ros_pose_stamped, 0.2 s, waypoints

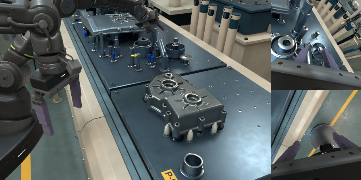R 384 79 204, 0 0 -100, 0 -100 0, 110. L 363 882 181, 21 76 -61, 93 3 36, 45. Camera 764 -300 617, -34 76 -55, 91 41 0
right_pose: {position: {x: 0.3839, y: 0.0789, z: 0.2038}, orientation: {x: 1.000, y: 0.000, z: 0.000, w: 0.001}}
right_gripper: {position: 0.1100}
left_pose: {position: {x: 0.3626, y: 0.8818, z: 0.1808}, orientation: {x: -0.567, y: -0.695, z: -0.403, w: 0.180}}
left_gripper: {position: 0.0451}

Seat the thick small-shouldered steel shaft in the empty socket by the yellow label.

right_pose: {position: {x: 0.3840, y: 0.0790, z: 0.2038}, orientation: {x: 1.000, y: 0.000, z: 0.000, w: 0.000}}
left_pose: {position: {x: 0.3606, y: 0.8871, z: 0.1621}, orientation: {x: -0.508, y: -0.744, z: -0.396, w: 0.178}}
